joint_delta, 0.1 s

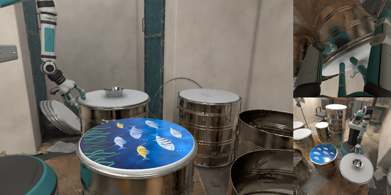R joints -33 54 133 16 -43 3, 452 202 580, 57 15 -81, 78 21 59, 49, tips 0 -35 146, 111 -36 131, 18 25 146, -18 26 147, -109 -35 133. Torso joints 547. Camera 470 -1038 899, 31 92 -25, 95 -32 0

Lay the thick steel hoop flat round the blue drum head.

R503500491500509496499t500502500i502499499m500499500r500499500l496499496
